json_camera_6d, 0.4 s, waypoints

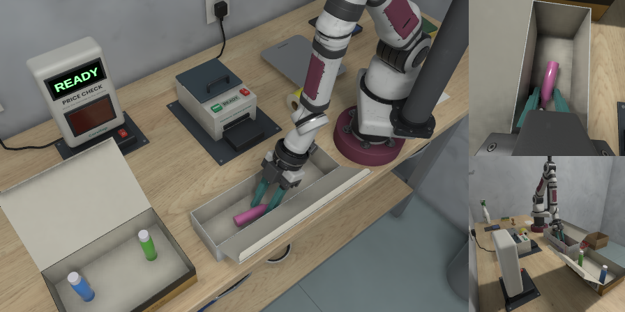R 60 116 890, -33 76 55, -61 -62 49, 28. Camera 791, 0 -62 -79
{"arm": {"position": [0.060, 0.116, 0.890], "rotation": [-0.722, 0.172, -0.671, -0.607, -0.623, 0.493], "gripper": 0.028}}

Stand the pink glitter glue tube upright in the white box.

{"arm": {"position": [0.060, 0.115, 0.889], "rotation": [-0.721, 0.172, -0.671, -0.606, -0.625, 0.492], "gripper": 0.022}}
